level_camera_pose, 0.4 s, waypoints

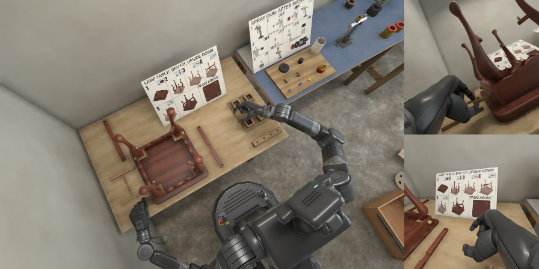R 182 1047 442, -65 71 -26, -47 -11 88, 20, tips 15 22 124, 15 71 125, 6 43 74, -10 40 66, -21 39 60. L -284 1134 25, -9 60 80, 27 78 -56, 4, tips 16 -33 124, 16 -58 125, 7 -45 63, -10 -43 56, -22 -42 51. Base. Camera 1181, 0 95 31, 100 0 0
R545762361435571474453489588020t500500500i500500500m500500500r500500500l500500500 L429783256491560580527578444004t500500500i500500500m500500500r500500500l500500500 B500500500

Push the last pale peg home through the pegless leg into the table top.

Ri499499500 L430783257491560580527578444000t501484495i503516494
